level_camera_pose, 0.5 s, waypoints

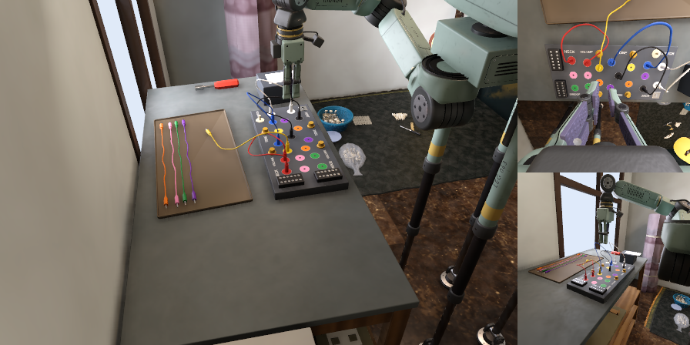R 58 512 980, 0 100 0, -18 0 98, 15. Base. Camera 728, -3 63 78, 100 5 0
R515628495500600500482500598015 B500500500

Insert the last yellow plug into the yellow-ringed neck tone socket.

R489620506500600500432500573015
